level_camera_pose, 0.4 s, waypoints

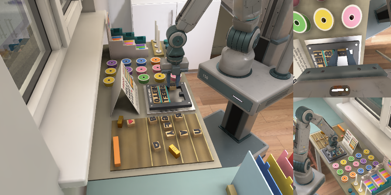R 104 593 779, 0 100 0, 100 0 10, 27. Base. Camera 633, -1 65 76, 100 2 0
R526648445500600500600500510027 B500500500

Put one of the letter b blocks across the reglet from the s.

R526650445500600500600500510019
